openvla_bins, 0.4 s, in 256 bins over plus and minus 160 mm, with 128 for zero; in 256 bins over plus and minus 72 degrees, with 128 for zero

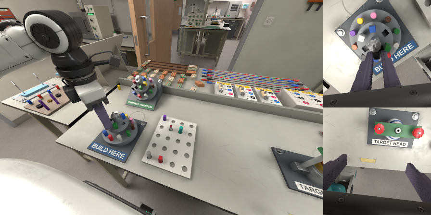R 399 98 157, 0 73 68, 93 25 -27, 128. L -189 53 371, 0 73 68, 66 51 -55, 18. Base. Head 21 43. Camera 381, 0 -73 -68

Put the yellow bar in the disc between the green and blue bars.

128 128 128 128 128 128 255 120 95 109 128 124 124 36 128 128 128 128 128
